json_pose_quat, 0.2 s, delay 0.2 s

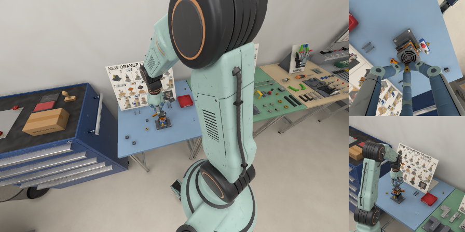R 416 -30 138, 0 0 -100, -5 100 0, 10, tips 0 -13 146, 12 6 146, -11 7 146. Base. Camera 28 164 678, 45 -36 -82, -63 -77 0
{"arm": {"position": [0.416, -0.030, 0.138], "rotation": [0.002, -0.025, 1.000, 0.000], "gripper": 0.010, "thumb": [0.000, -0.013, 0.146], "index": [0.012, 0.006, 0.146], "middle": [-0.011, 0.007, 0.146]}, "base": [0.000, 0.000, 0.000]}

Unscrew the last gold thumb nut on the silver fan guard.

{"arm": {"rotation": [0.001, -0.454, 0.891, -0.003], "gripper": 0.000, "thumb": [0.000, -0.007, 0.143], "index": [0.003, 0.001, 0.141], "middle": [-0.001, 0.002, 0.141]}}
